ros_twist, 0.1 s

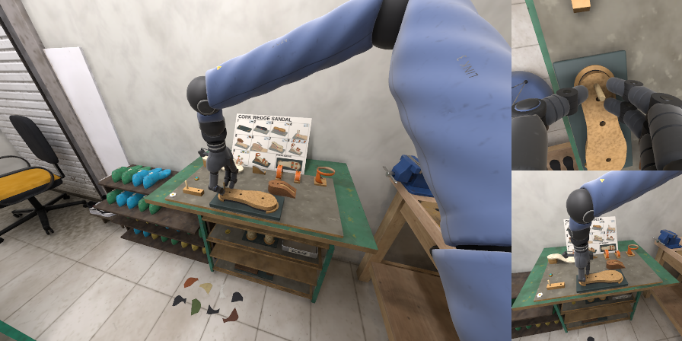R 711 13 80, 14 -5 -99, 78 -61 14, 22, tips 0 -23 177, 15 22 178, -15 21 178. Base. Head -9 30. Camera 145 -18 474, 85 -14 -50, -16 -99 0

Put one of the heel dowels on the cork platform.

twist: {linear: {x: 0.000, y: 0.000, z: 0.000}, angular: {x: 0.00, y: 0.00, z: 0.00}}
gripper: {position: 0.025}
thumb: {thumb_x: 0.000, thumb_y: 0.000, thumb_z: 0.000}
index: {index_x: 0.000, index_y: 0.000, index_z: 0.000}
middle: {middle_x: 0.000, middle_y: 0.000, middle_z: 0.000}
cmd_vel: {linear: {x: 0.000, y: 0.000}, angular: {z: 0.00}}
head: {pan: 0.00, tilt: 0.00}
